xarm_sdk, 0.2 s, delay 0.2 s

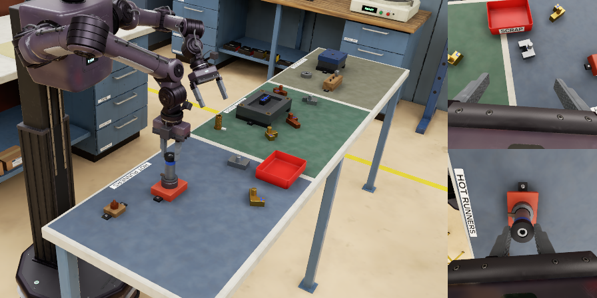R 471 -113 143, 0 0 -100, 100 -7 0, 37. L 478 234 200, 57 -24 -79, -40 -92 0, 110. Base. Camera 1049 -1357 964, -27 83 -50, 93 35 8
right.set_servo_cartesian([471.3, -113.1, 142.9, -179.9, 0.1, 86.0])
right.set_gripper_position(287)
left.set_servo_cartesian([478.2, 233.8, 199.6, -179.7, -38.1, -23.6])
left.set_gripper_position(850)
base.move(0.0, 0.0, 0.0)

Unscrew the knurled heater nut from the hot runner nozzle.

right.set_servo_cartesian([470.6, -112.8, 143.3, -179.8, 0.1, 135.2])
right.set_gripper_position(212)
left.set_servo_cartesian([477.9, 234.0, 199.5, -179.7, -38.1, -23.6])
base.move(0.0, 0.2, 0.0)
